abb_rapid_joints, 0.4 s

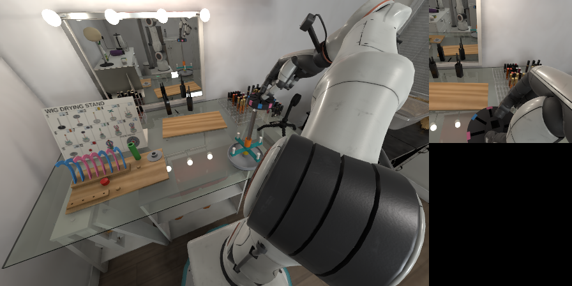R joints 56 -11 93 15 92 -51, 452 -237 387, 23 44 -87, 90 -43 2, 12, tips 24 43 176, 24 89 179, 9 64 89, -14 61 80, -31 60 72. Torso joints 317. Base. Camera 18 128 632, 68 -25 -69, -34 -94 0
MoveAbsJ [56.4,-11.0,93.1,15.1,91.8,-50.6], vmax, fine, tool0;
g_MoveTo 12.3;
Set_thumb [24.1,42.9,176.3];
Set_index [24.0,88.8,178.7];
Set_middle [9.3,64.2,89.2];
Set_ring [-14.2,61.2,79.6];
Set_little [-31.3,59.7,72.2];
Set_torso [316.9];
Set_base [0.0,0.0,0.0];

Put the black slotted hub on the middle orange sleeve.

MoveAbsJ [54.7,-12.7,96.9,16.4,88.3,-49.3], vmax, fine, tool0;
g_MoveTo 0.0;
Set_thumb [28.0,73.5,165.4];
Set_index [27.3,57.8,167.1];
Set_middle [9.3,63.6,89.5];
Set_ring [-14.4,61.5,79.2];
Set_little [-30.3,58.8,72.6];
